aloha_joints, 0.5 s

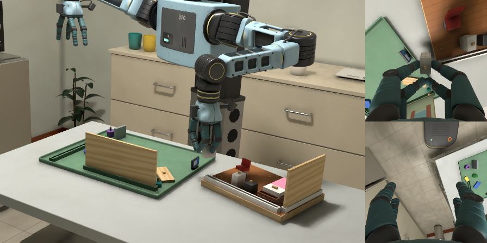R joints 119 51 -99 107 -69 98 146, 432 -196 295, 0 0 -100, 0 100 0, 112, tips 19 -66 131, 19 66 131, -19 66 131, -19 -66 131. L joints 107 96 -115 109 -94 82 92, 373 466 98, 0 -1 -100, 20 98 -1, 15, tips 19 14 131, 19 -16 131, -19 -7 127, -19 6 127. Torso joints 706. Base. Camera 1240 1401 577, -61 -73 -31, -78 63 6
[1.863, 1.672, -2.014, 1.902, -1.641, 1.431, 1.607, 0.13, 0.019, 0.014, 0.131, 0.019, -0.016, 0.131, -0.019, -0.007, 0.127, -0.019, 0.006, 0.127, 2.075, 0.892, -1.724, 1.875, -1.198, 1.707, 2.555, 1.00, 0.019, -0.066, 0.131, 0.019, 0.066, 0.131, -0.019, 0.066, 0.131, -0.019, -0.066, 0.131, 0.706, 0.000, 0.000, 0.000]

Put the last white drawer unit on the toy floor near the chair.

[1.795, 1.680, -2.042, 1.743, -1.639, 1.327, 1.742, 0.00, 0.019, 0.004, 0.127, 0.019, 0.000, 0.125, -0.019, -0.003, 0.126, -0.019, 0.002, 0.126, 2.075, 0.892, -1.724, 1.875, -1.198, 1.707, 2.555, 1.00, 0.019, -0.066, 0.131, 0.019, 0.066, 0.131, -0.019, 0.066, 0.131, -0.019, -0.066, 0.131, 0.706, 0.000, 0.000, 0.000]
